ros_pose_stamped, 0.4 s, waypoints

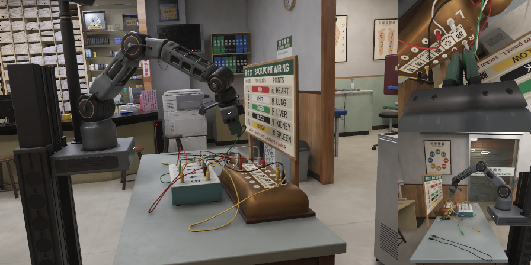R 578 -230 214, 28 21 -94, 26 92 29, 11. Base. Camera 323 -1284 390, 11 98 -16, 99 -12 -6
pose: {position: {x: 0.5776, y: -0.2296, z: 0.2141}, orientation: {x: 0.151, y: 0.972, z: 0.129, w: 0.125}}
gripper: {position: 0.0106}
base: {forward: 0.0000, left: 0.0000, turn_left: 0.000}

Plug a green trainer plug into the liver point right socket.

pose: {position: {x: 0.6360, y: -0.3285, z: 0.1762}, orientation: {x: 0.078, y: 0.965, z: 0.020, w: 0.250}}
gripper: {position: 0.0005}
